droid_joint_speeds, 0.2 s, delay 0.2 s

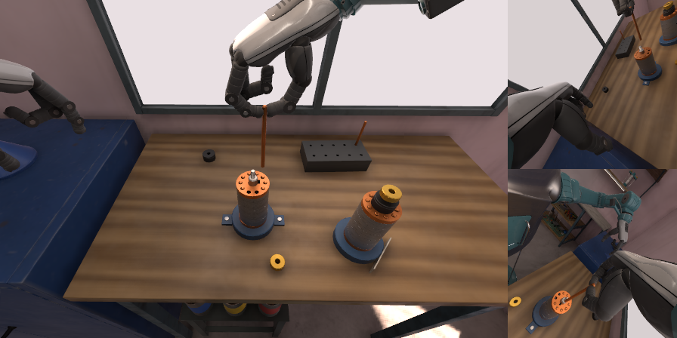R joints 124 29 -84 95 130 -68 -30, 437 -4 1107, -1 7 -100, -15 99 7, 0, tips 18 37 106, 19 53 108, 7 45 63. L joints 149 81 -104 127 104 -76 19, 419 289 1077, 0 0 -100, -87 50 0, 48, tips 15 -3 124, 15 -90 125, 6 -44 74. Torso joints 214. Base. Head 1 46. Camera 189 2 1268, 69 1 -72, 2 -100 0

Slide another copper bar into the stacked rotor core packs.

[-0.15, -0.05, 0.01, 0.02, -0.04, -0.02, -0.18, 1.00, 0.000, 0.000, 0.000, 0.000, 0.000, 0.000, 0.000, 0.000, 0.000, 0.00, 0.01, 0.00, 0.00, 0.00, 0.00, 0.00, 0.49, 0.000, 0.000, 0.000, 0.000, 0.000, 0.000, 0.000, 0.000, 0.000, 0.000, 0.000, 0.000, 0.00, 0.00, 0.00]
